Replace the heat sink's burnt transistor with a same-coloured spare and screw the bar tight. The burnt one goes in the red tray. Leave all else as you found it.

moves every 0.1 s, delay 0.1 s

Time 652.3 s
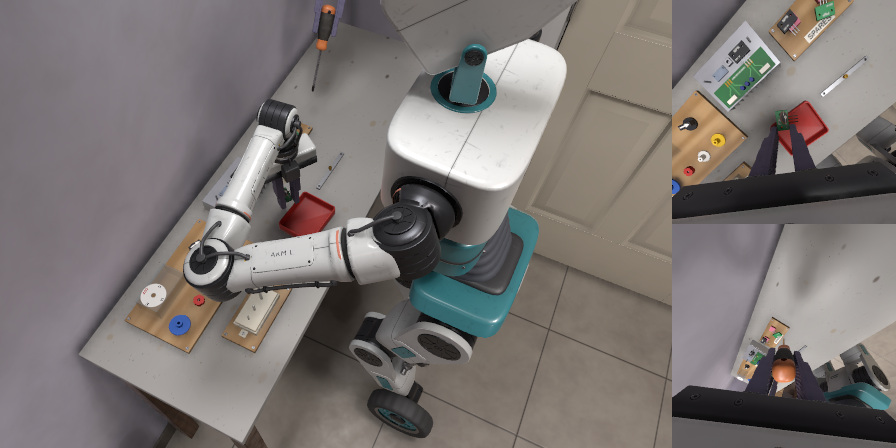C558 R491721521479584450598519491032e578678539 L477757425499600500582500558021e451701355

L524500494500482499500e500500504
L513500497e499497503
L504500500500497500500
L500500500
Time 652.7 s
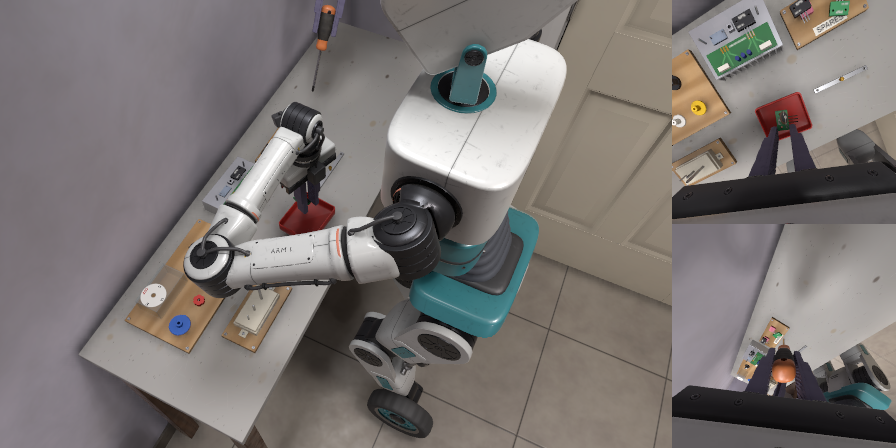C558 R492721521479584450598519491032e578678539 L484757423500600500571500570021e451701356

hold
L500501500
L500507500
L500516500
L500524500
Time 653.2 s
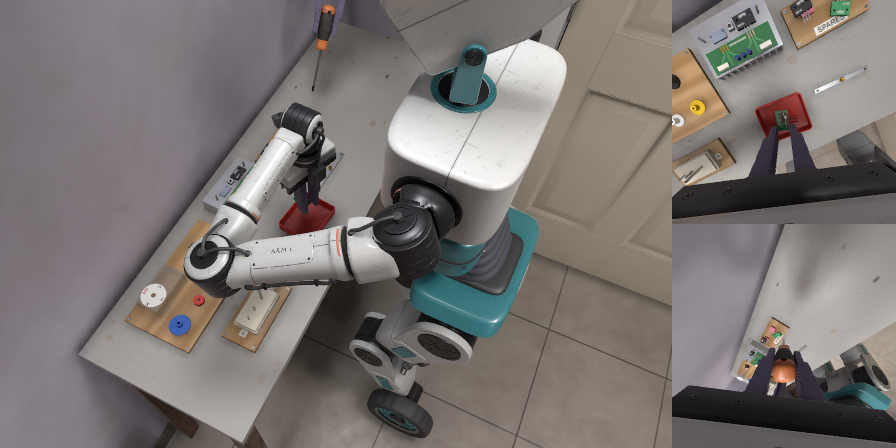C558 R492721521479584450598519491032e578678539 L484758423500600500571500571021e451702356

L500529500
L500527500
L500522500
L500515500
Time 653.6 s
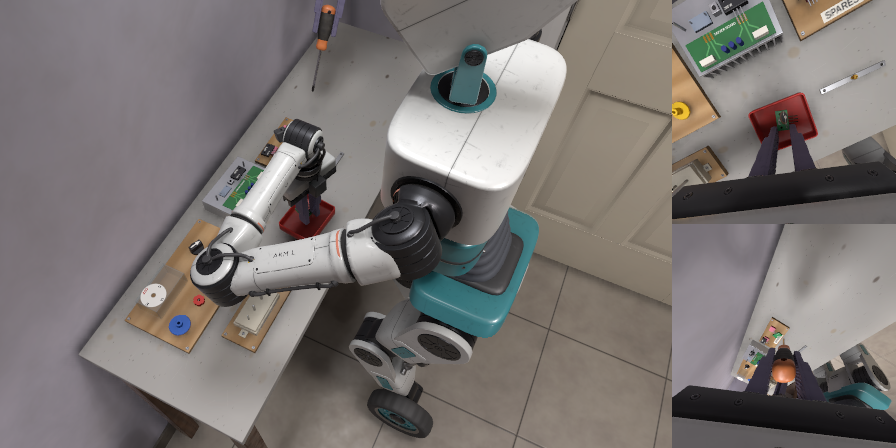C558 R491721521479584450598519491032e578678539 L484771423500600500571500571021e453708355

L500509500500500500511
hold
hold
hold
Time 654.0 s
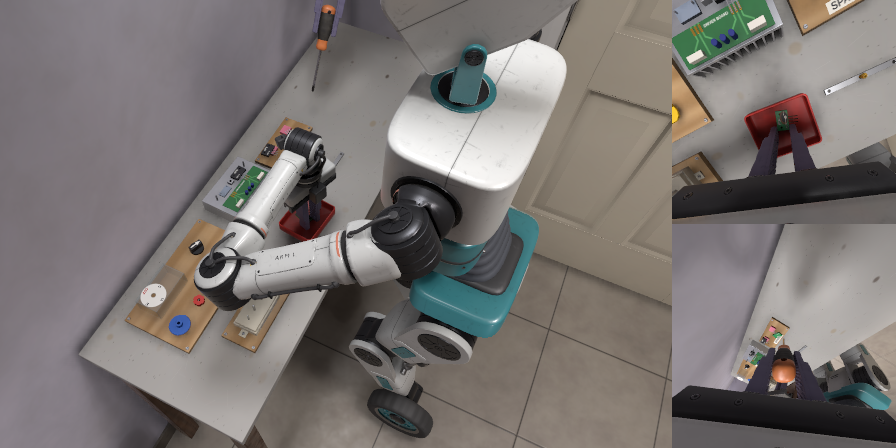C558 R491721521479584450598519491032e578678539 L484774423500600500571500571028e454709354

hold
hold
L500494500
L500487500
L500480500
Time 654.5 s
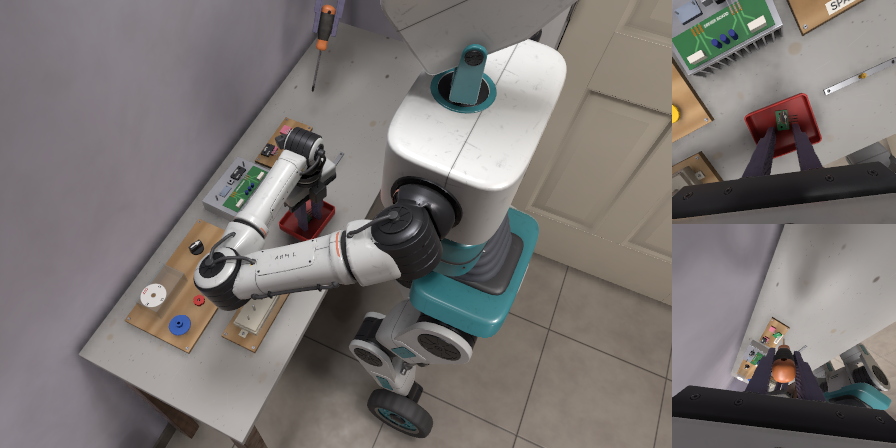C558 R491721521479584450598519491032e578678539 L484773423500600500571500571032e454708354

L500475502500499500500
L500475508500494500500
L499479516501488501500
L497487527502481501500
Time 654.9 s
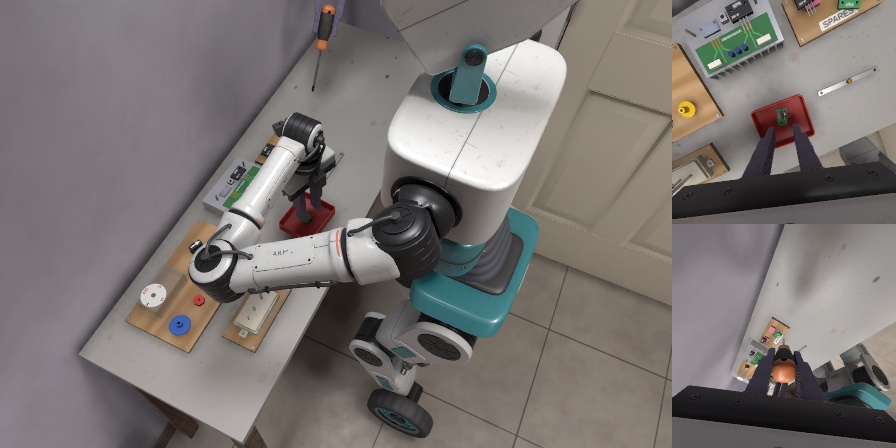C558 R492721521479584450598519491032e578678539 L483762426500600501566500575032e452704359

L496493537503474502500
L495496544505469502500
L495498546506467502500
R500500500 L495499546506467501500
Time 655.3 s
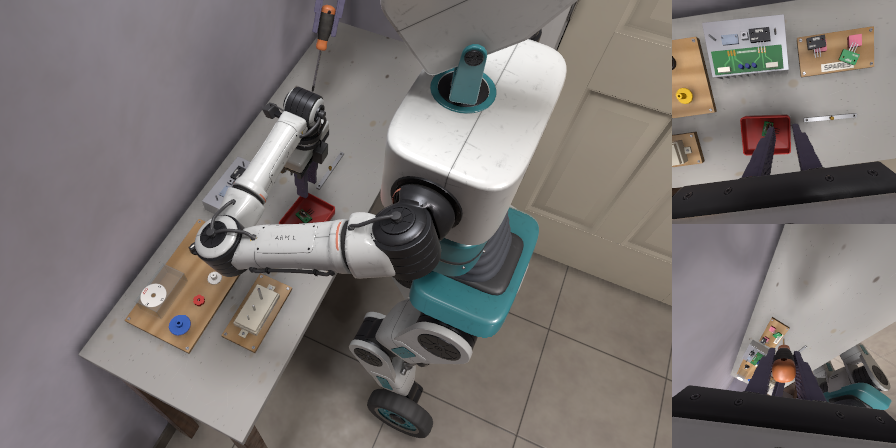C558 R491721521479584450598519491032e578678539 L482759440496600504537497593032e454705369

L495499547506467500500
L495499547507466500500
L495499547507466500500
L495499546508468500500
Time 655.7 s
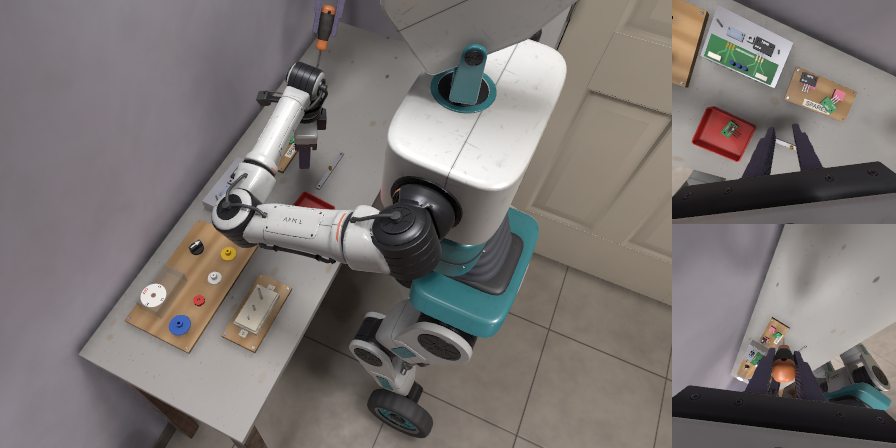C558 R491721521479584450598519491032e578678539 L479759462492599510481488598032e461707388

L495500545508470500500
L495503541506475499500
L496505534505482499500
L497505525504490500500
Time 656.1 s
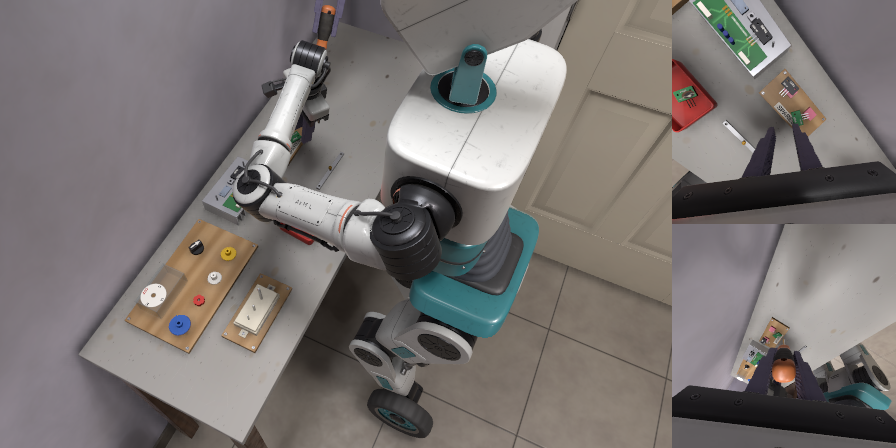C558 R491721521479584450598519491032e578678539 L478759479488598514446482583032e467706398

L498505515
L499504507
hold
hold
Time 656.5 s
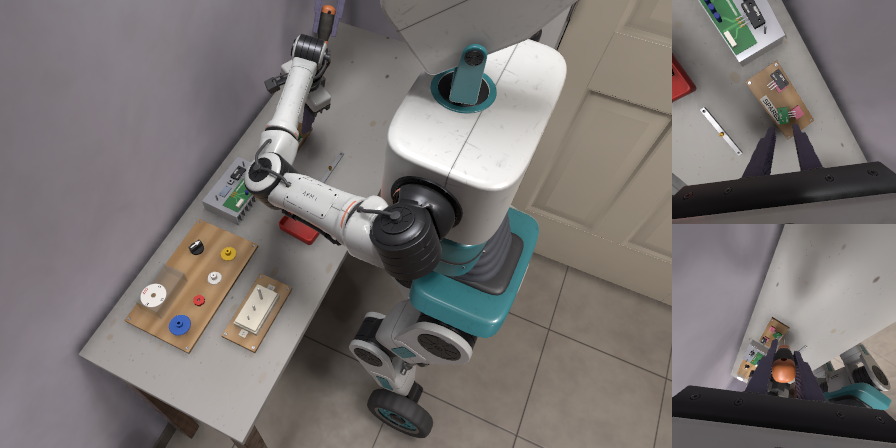C558 R491721521479584450598519491032e578678539 L477761486487598516439480577032e471706403

hold
L498508502499500499500
L497517504
L498522504498499499500
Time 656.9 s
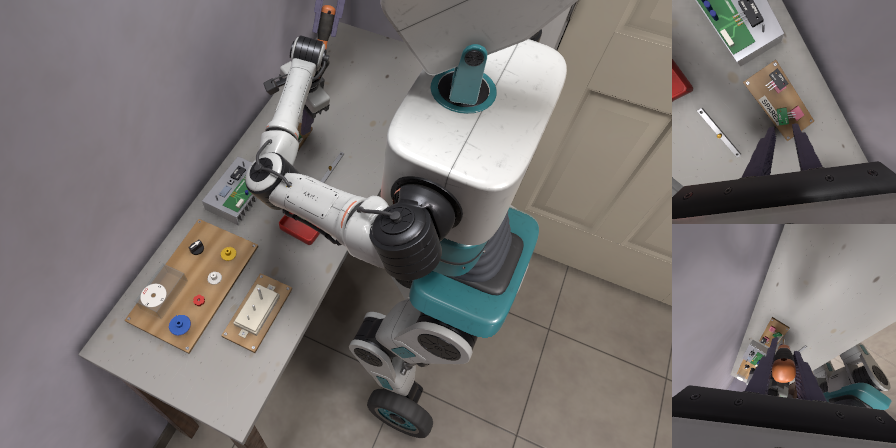C558 R491721521479584450598519491032e578678539 L476764487488598515439480577032e471706403

L498522504498499499500
L498517503
L498510501
L499504500
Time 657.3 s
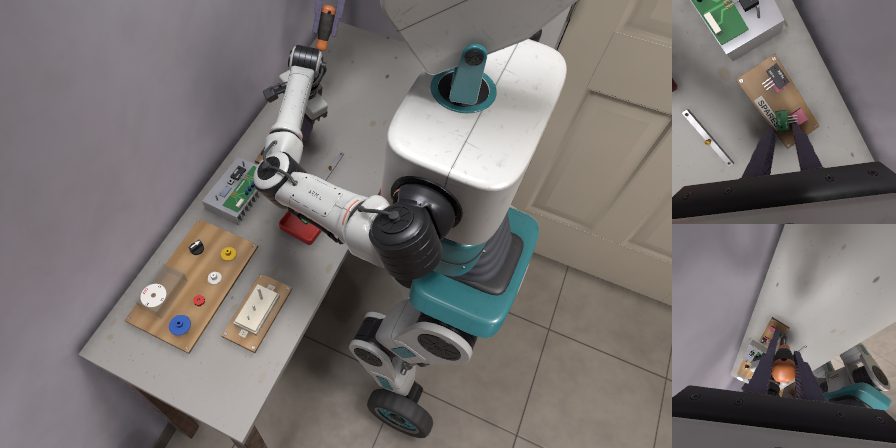C558 R491721521479584450598519491032e578678539 L475772489489598513438483577032e474709405

hold
hold
L500500500500500500468
hold
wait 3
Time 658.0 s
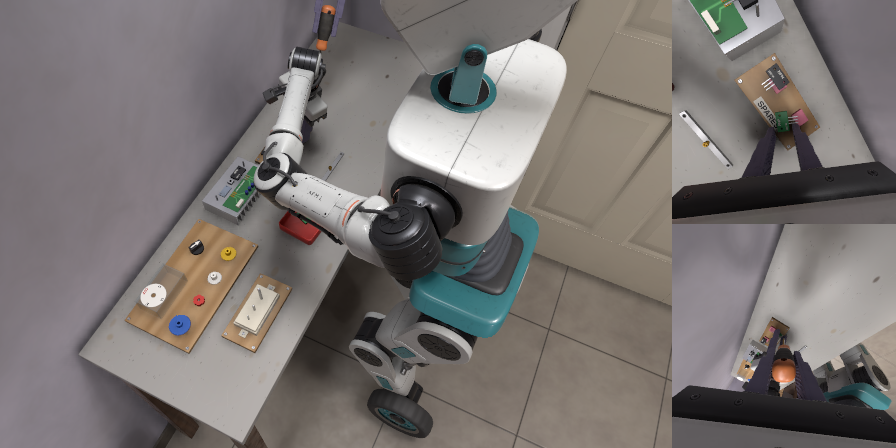C558 R491721521479584450598519491032e578678539 L475772488489598513438483577022e474709405

hold
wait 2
L500494500
L500486500
L499479499500501500500
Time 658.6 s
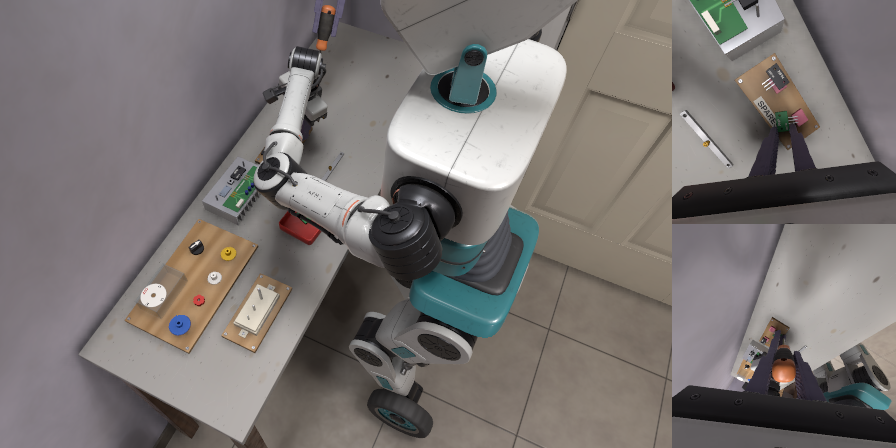C558 R491721521479584450598519491032e578678539 L475771489489598514438482577021e474709405

L498475498499504500500
L495477494498510501500
L492483490497517501500
L487491484496525502500
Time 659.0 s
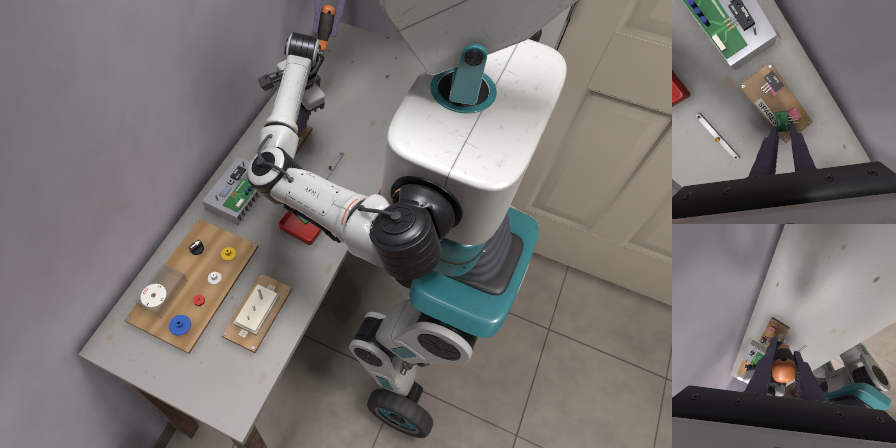C558 R492721521479584450598519491032e578678539 L474761487489599513447483583021e470703404

L483496480496531503500
L482499478495534502500
L482500478495535502500
L482500478495535502500
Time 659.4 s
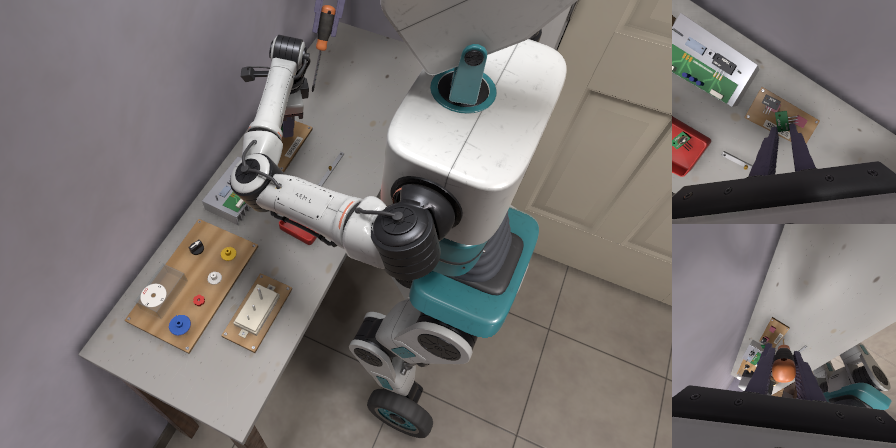C558 R491721521479584450598519491032e578678539 L468759479491599511485487598021e465701398

L482499478495535502500
L482499478495536502500
L481499477496536502500
L481500477496535501500
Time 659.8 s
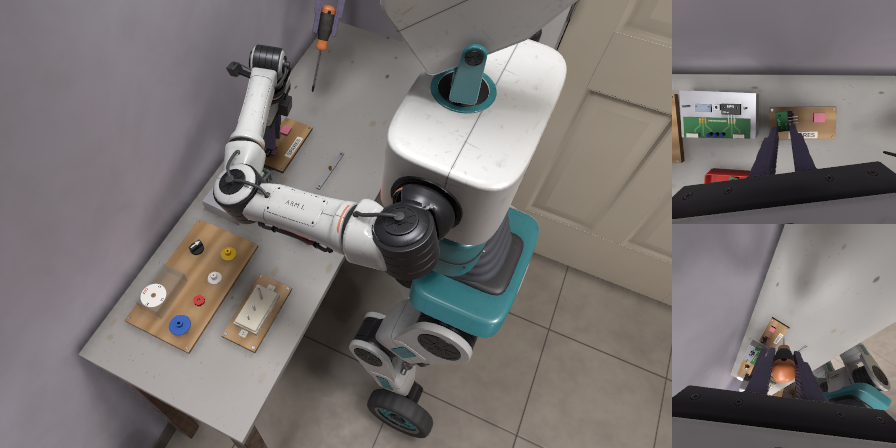C558 R491721521479584450598519491032e578678539 L460759470493599508537495593021e459698389

L482500478496535501500
L482499478496536501500
L482499478496536501500
L482500478497536500500
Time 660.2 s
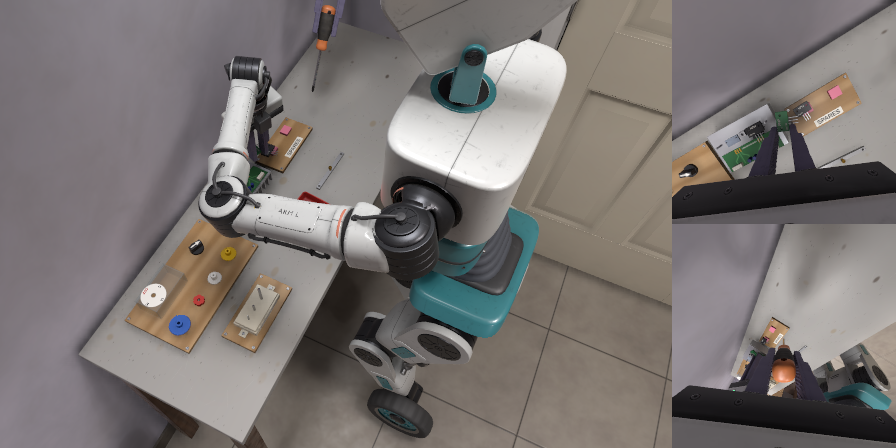C558 R491721521479584450598519491032e578678539 L452759460495600506579500561021e454696381

L482500478497536500500
L482499478497535500500
L482499478497535500500
L481499478497535499500
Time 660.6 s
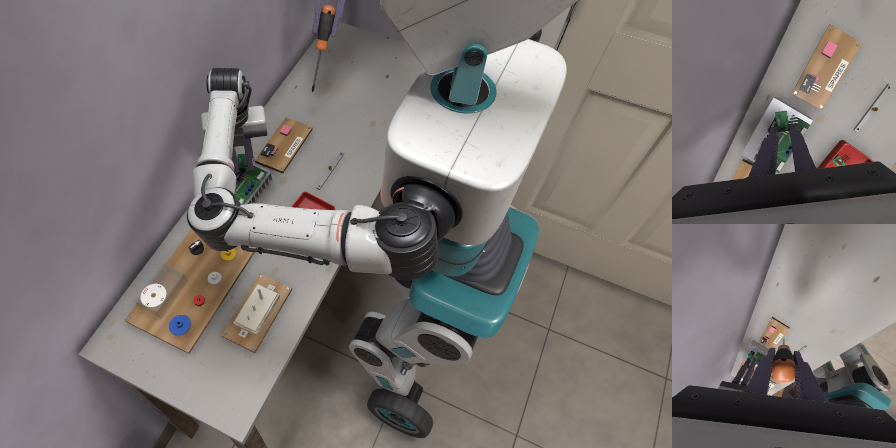C558 R491721521479584450598519491032e578678539 L444759450498600503599502512021e451693373

L481500478497534499500
L482502478498529499500
L484503480499522499500
L487504484499513500500
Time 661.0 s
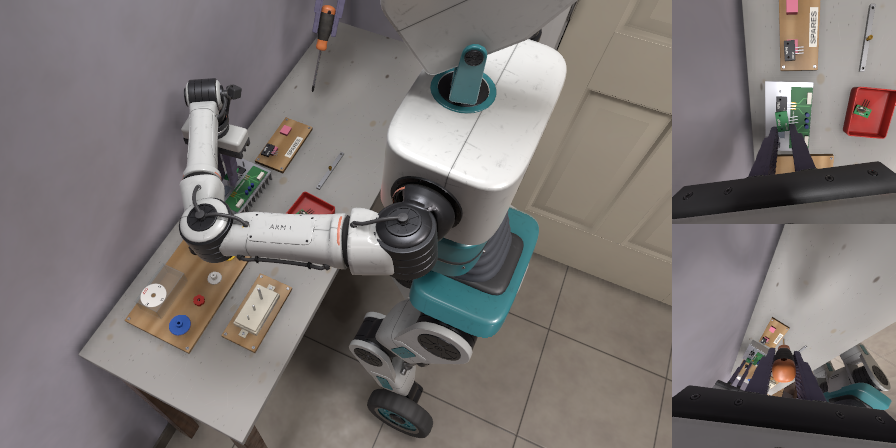C558 R491721521479584450598519491032e578678539 L436759441500600500593500464021e449691366

L490504489
L495503494500501500500
hold
L500500500500501500500
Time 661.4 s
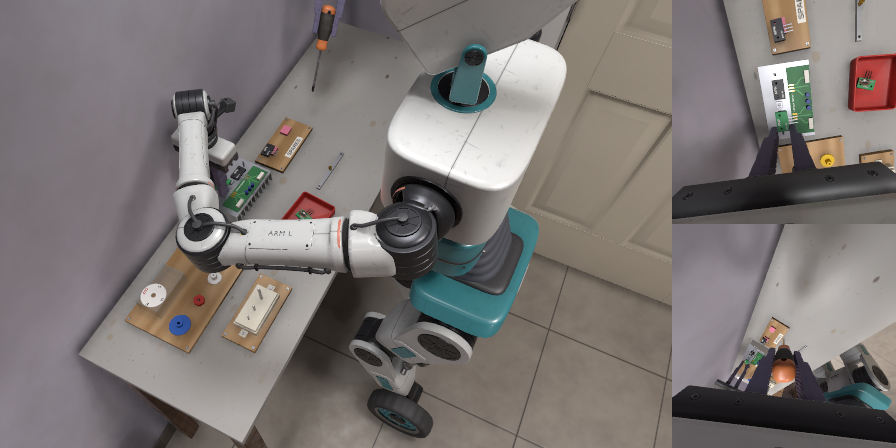C558 R491721521479584450598519491032e578678539 L431760435500600500588500453021e449691363

hold
hold
L500501500
L500504500
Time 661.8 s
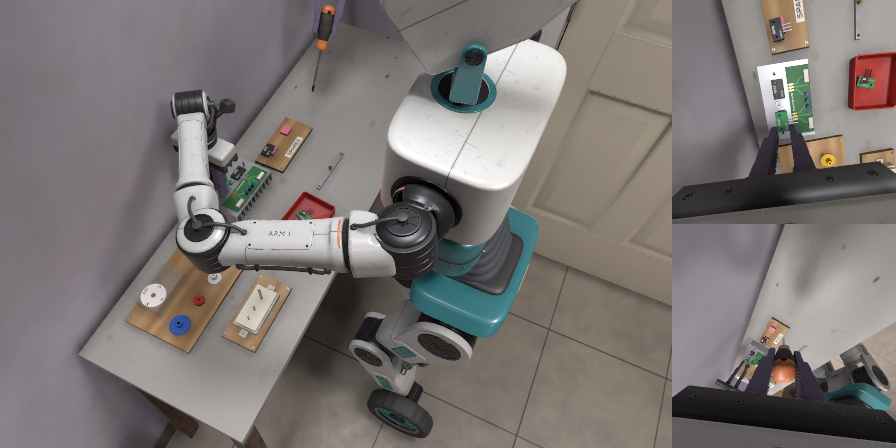C558 R491721521479584450598519491032e578678539 L431760435500600500588500453021e449692363

L501507500
L501508500
L500508501501499500500
L500508501
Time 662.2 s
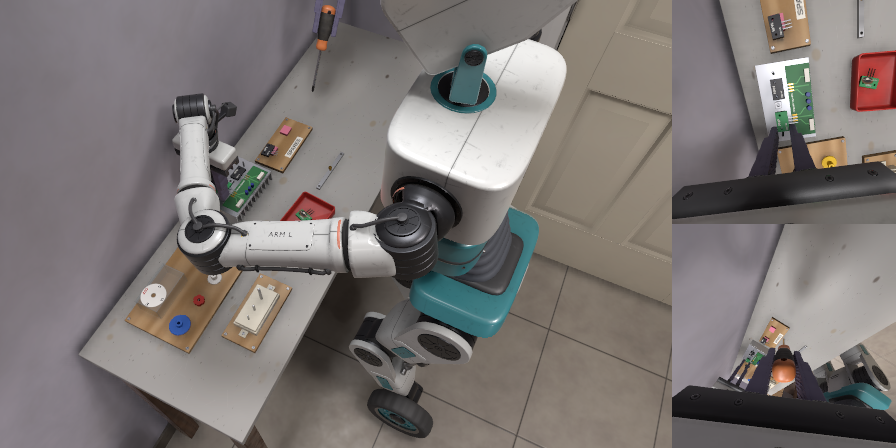C558 R491721521479584450598519491032e578678539 L432763435500600500588500453021e449693363

L500507499
L500504499
L500502500
hold
hold
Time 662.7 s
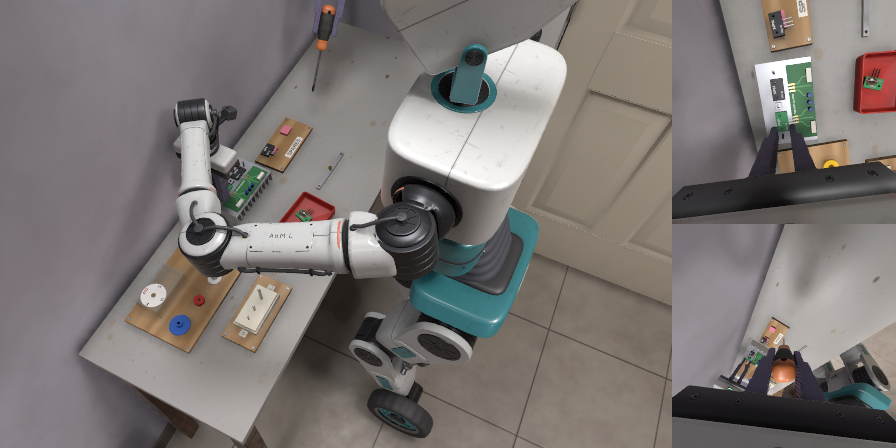C558 R492721521478584450598519491032e578678539 L432765436500600501588500453021e449694362

L500502500499500500511
hold
hold
hold
hold
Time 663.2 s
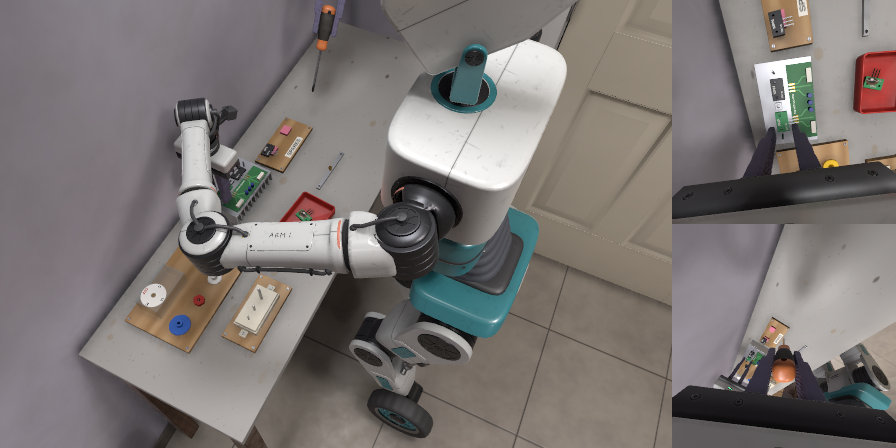C558 R492721521479584450598519491032e578678539 L432766435500600500588500453032e450694363

hold
L500498500
L501492501
L507487503
L517485507
L529488512
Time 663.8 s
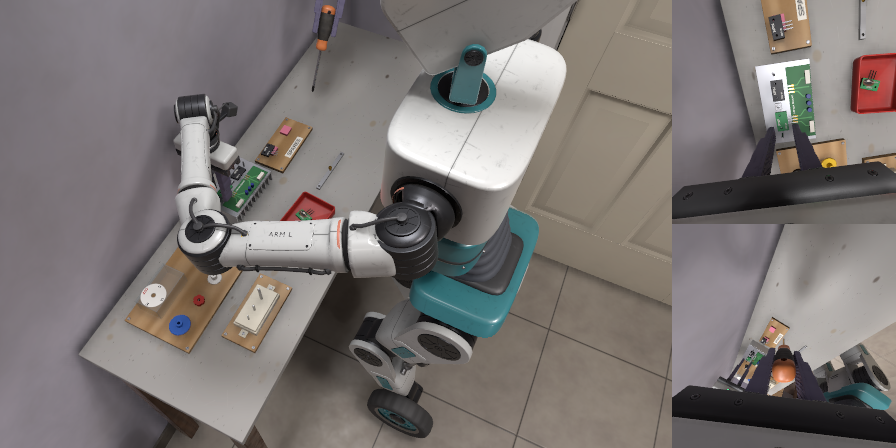C558 R491721521479584450598519491032e578678539 L433763436500600500588500453032e449693363

L540492517
L546496519500501500500
L549497520
L549498520
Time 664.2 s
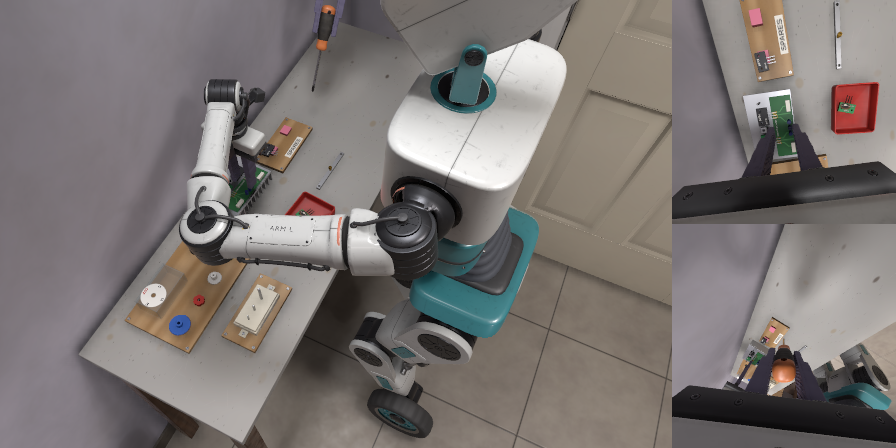C558 R491721521479584450598519491032e578678539 L449759443499600500588500453032e450692368

L549498520
L550499520
L550499521
L548498520
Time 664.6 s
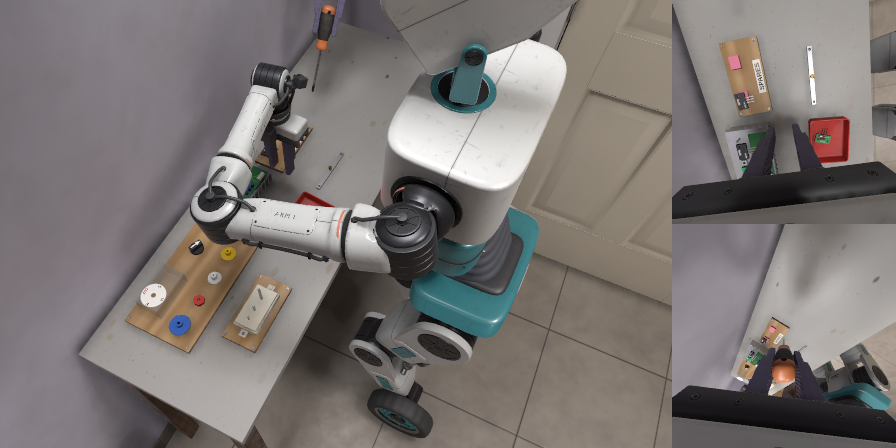C558 R491721521479584450598519491032e578678539 L473758453499600500588500453032e454694382

L547498519
L541499517
L531499513
L519499508
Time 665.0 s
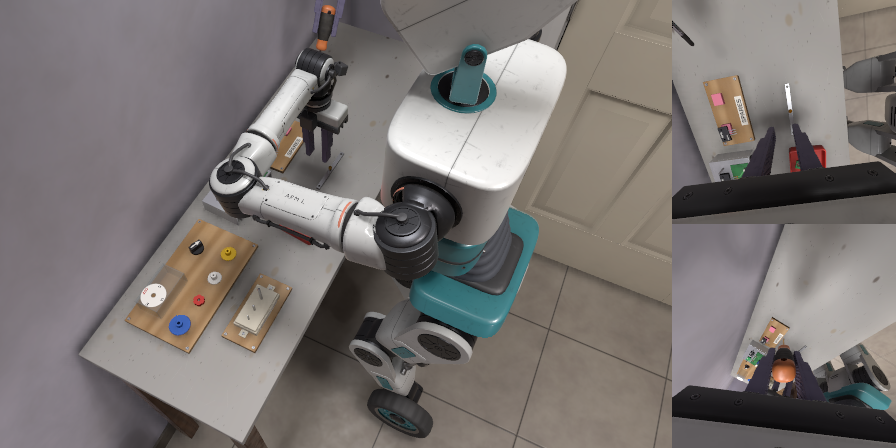C558 R492721521479584450598519491032e578678539 L492757461499600500588500453032e460694394

hold
hold
hold
L500500500
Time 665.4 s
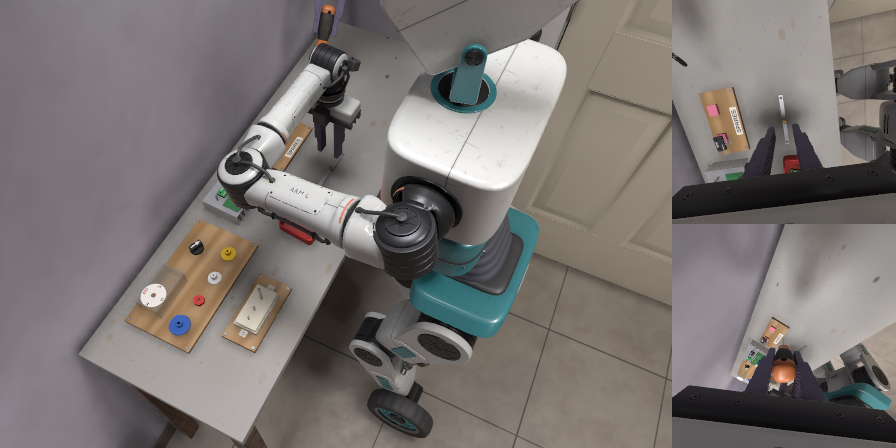C558 R491721521479584450598519491032e578678539 L495757462500600500588500453032e461694395

L500501500500501500492
L500508500
L500517500
L500526499
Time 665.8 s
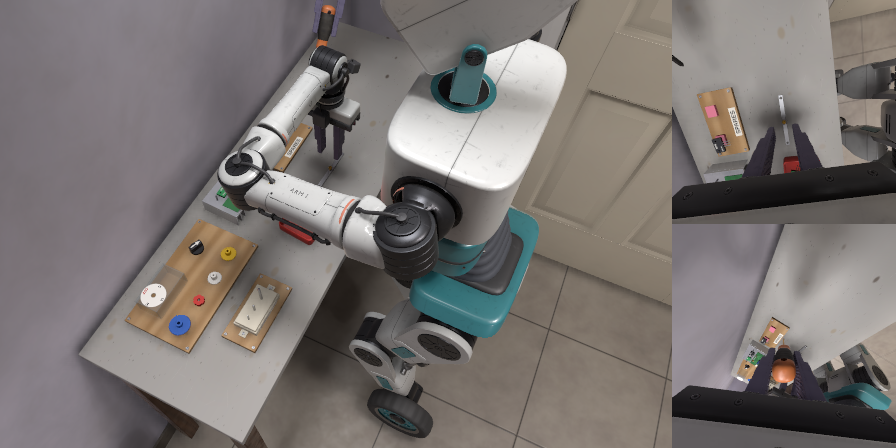C558 R491721521479584450598519491032e578678539 L495761462500600500588500452032e461696395

L500531500e504519496
L500530500
L500524500
L500516500
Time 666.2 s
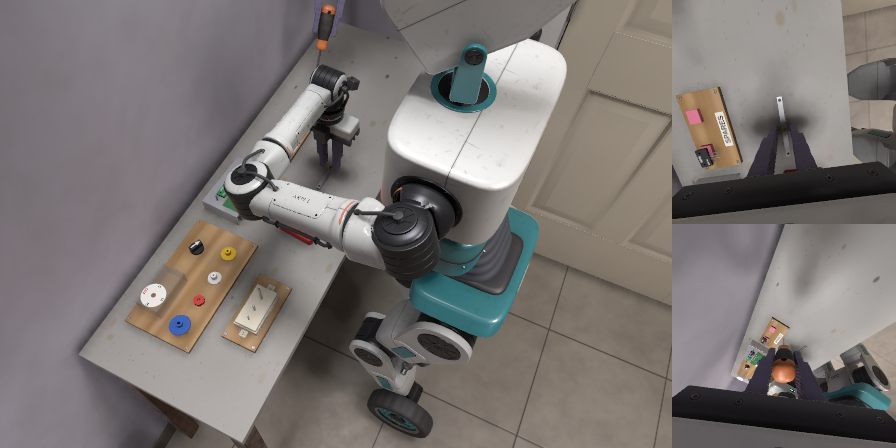C558 R491721521479584450598519491032e578678539 L495773462500600499588500452024e463703394

L500509500
L500504500
hold
hold
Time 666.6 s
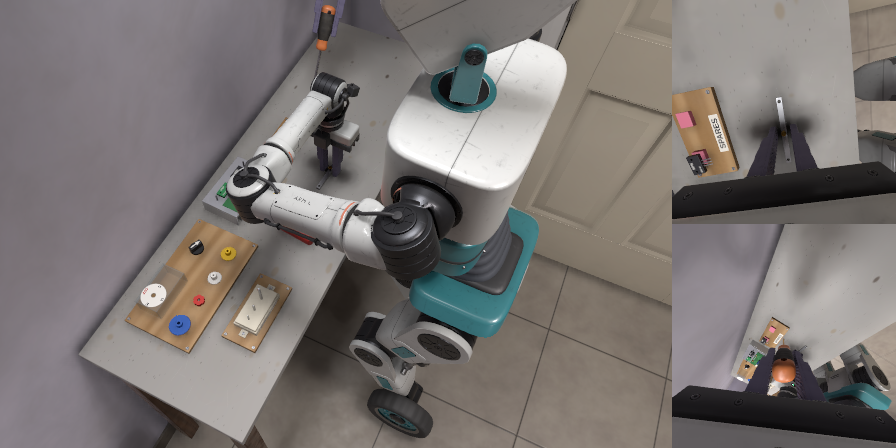C558 R491721521479584450598519491032e578678539 L495776462500600500588500452024e463704394

L500500499500500500476
hold
L500500500
hold
hold
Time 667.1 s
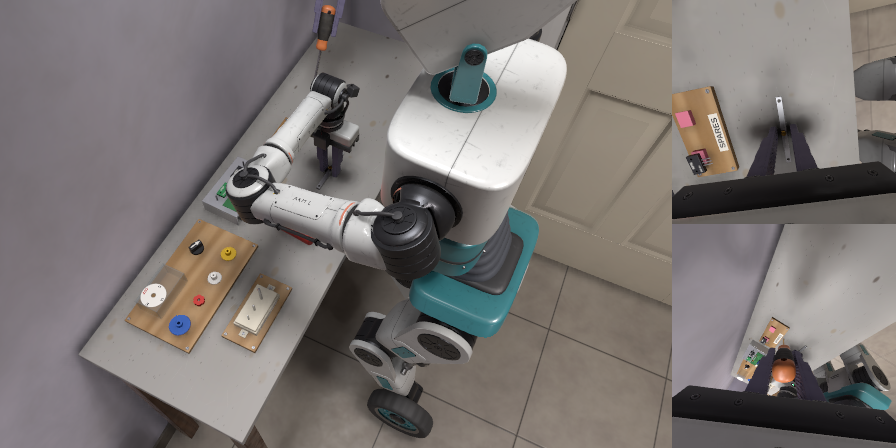C558 R491721521479584450598519491032e578678539 L495776462500600500588500452009e463704394

hold
hold
hold
L500494500
L500487500
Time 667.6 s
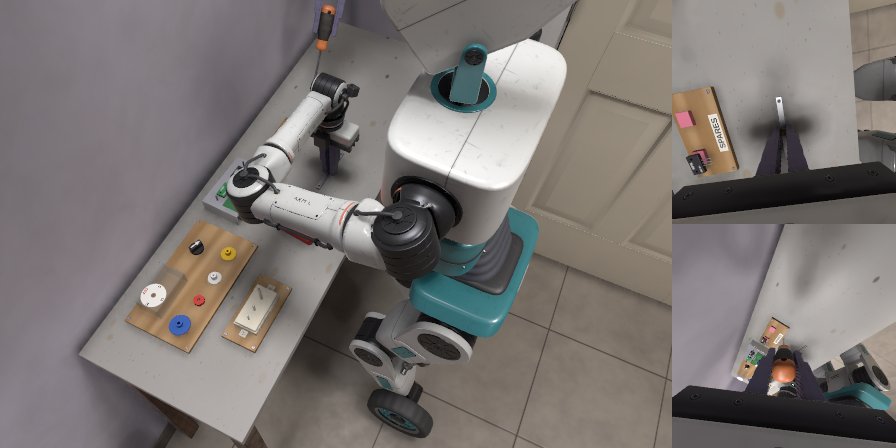C558 R491721521479584450598519491032e578678539 L495775462500600500588500452009e463704394

L500479500
L499473500
L494473498
L487476497
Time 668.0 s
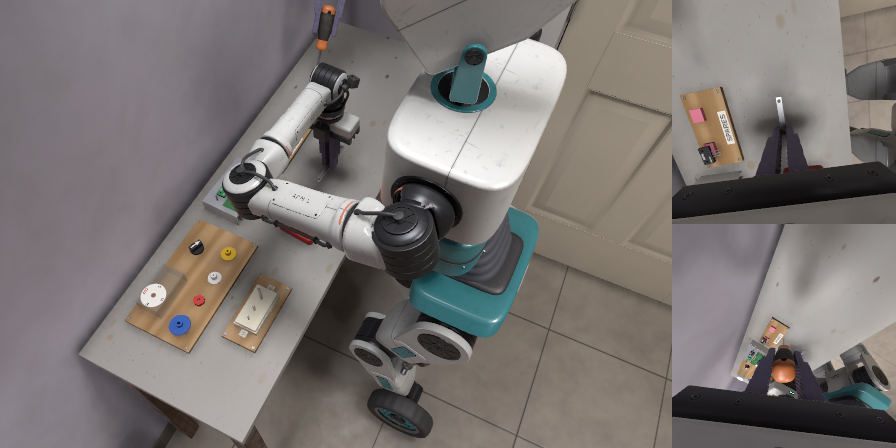C558 R491721521479584450598519491032e578678539 L495766462500600500588500452009e461699394

L476484494
L465491491
L457496488500499499500
L452498487
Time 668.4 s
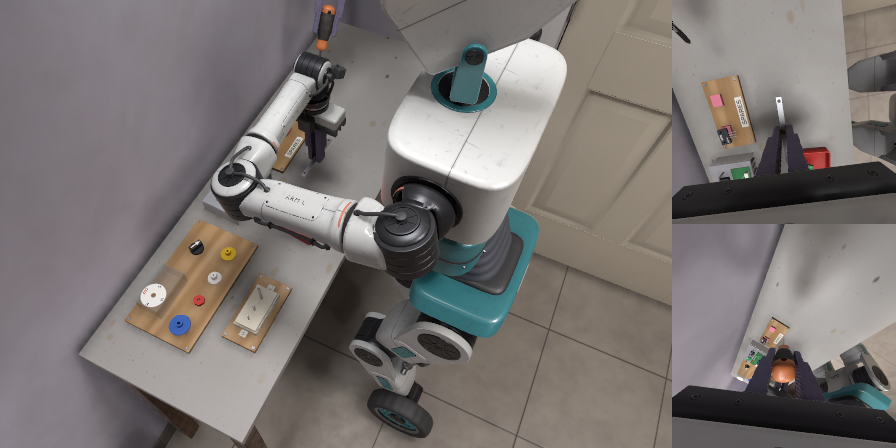C558 R492721521478584450598519491032e578678539 L485760459500600500588500452009e458696389

L450499487
L450500488500500501500
L450500488
L451500487
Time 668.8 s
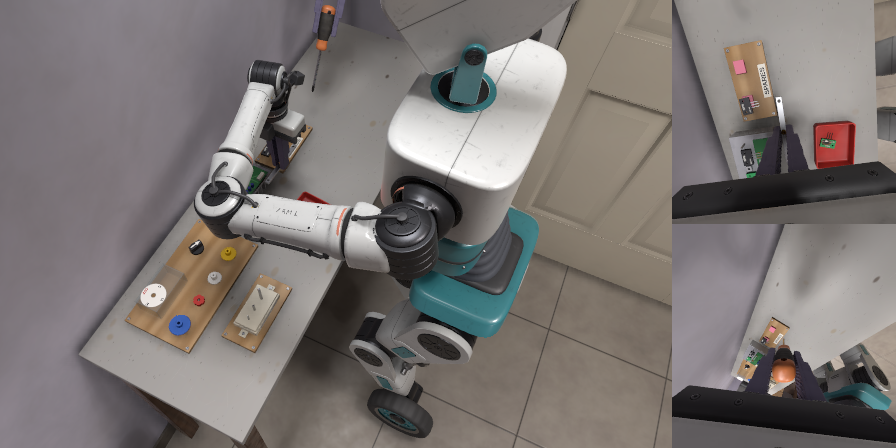C558 R491721521479584450598519491032e578678539 L464759453501600500588499452009e453694379

L453500487
L456499488
L465499491
L475499494
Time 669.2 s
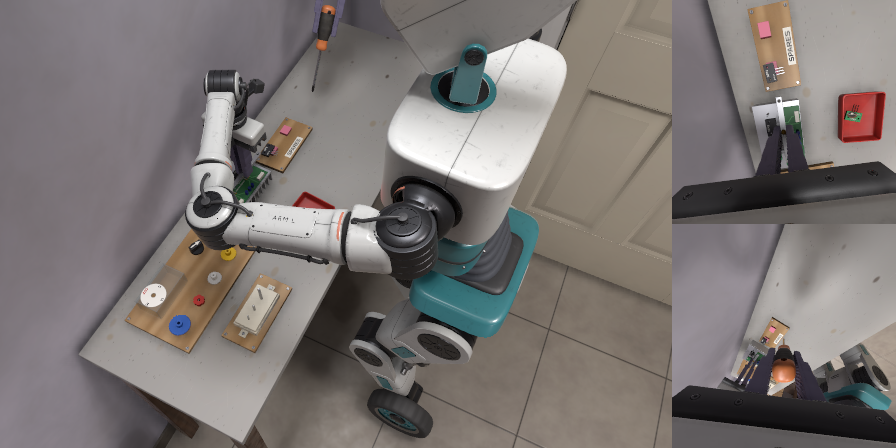C558 R491721521479584450598519491032e578678539 L441759447500600500588500453009e451691373

L487500497
hold
hold
hold
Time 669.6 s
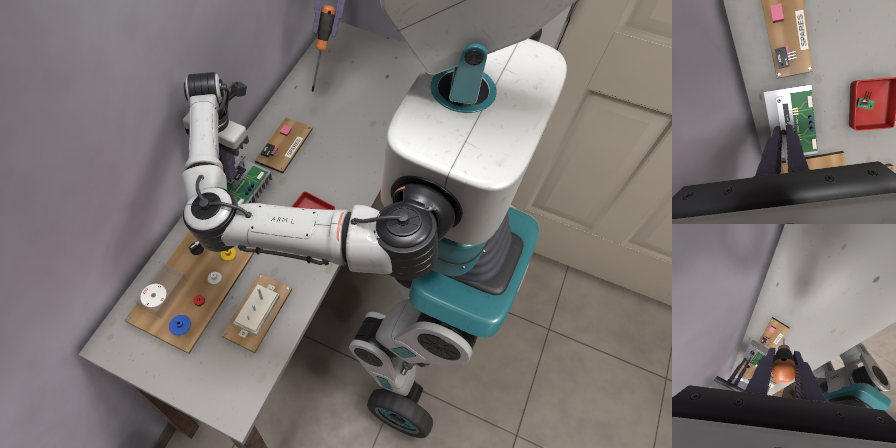C558 R491721521479584450598519491032e578678539 L436759446500600500588500452009e451691372

hold
L501501500
L501502500
L500505500
L500507500
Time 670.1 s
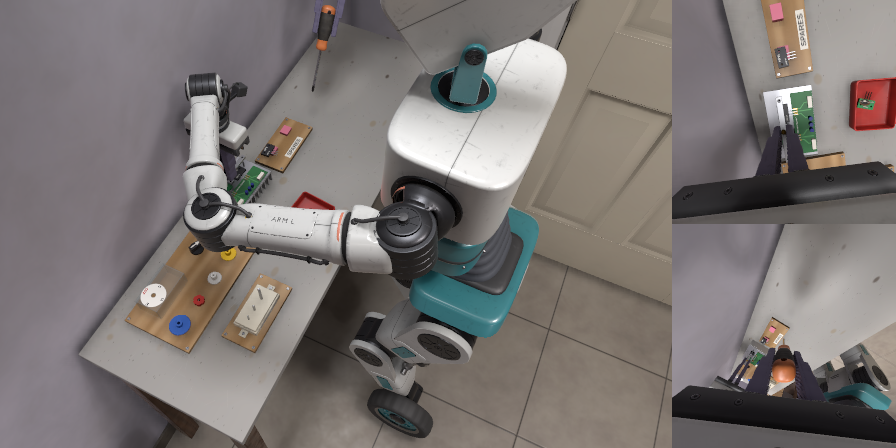C558 R491721521479584450598519491032e578678539 L437760446500600500588500453009e451691372

L500508500
L500508500
L500507500
L500505500
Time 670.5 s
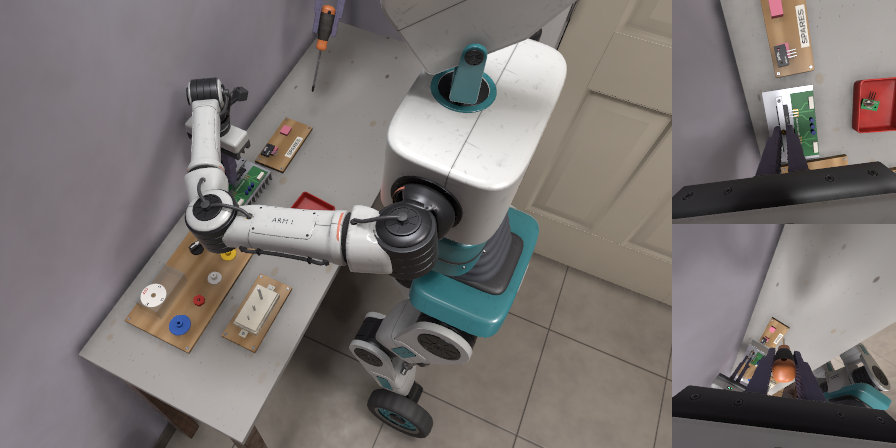C558 R491721521479584450598519491032e578678539 L437763446500600500588500452009e451693372

hold
hold
hold
L500502500500500500515
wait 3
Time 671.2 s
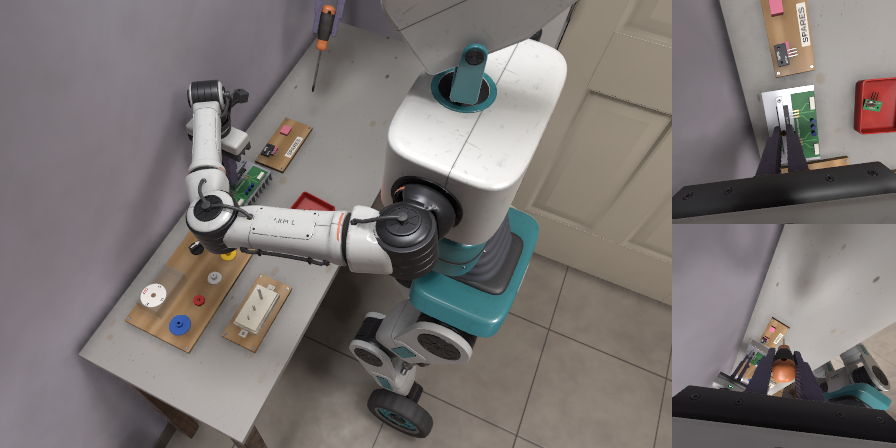C558 R492721521479584450598519491032e578678539 L437764446500600500588500452009e451693373

hold
hold
L500497500
L500490500
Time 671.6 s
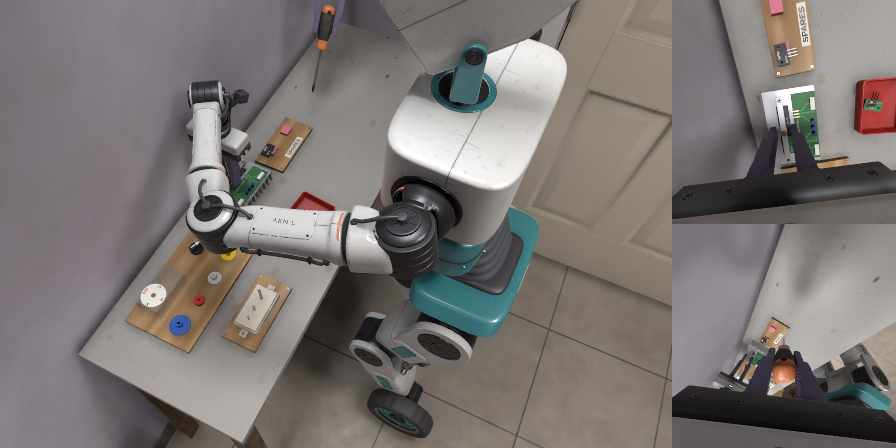C558 R492721521479584450598519491032e578678539 L437764446500600500588500452024e451693373

R498499498 L501482500501499500522
R496499494501500500500 L502476500504499499500
R490499486503500499500 L505475501509499499500
R483498475505500499500 L509478501515498498500
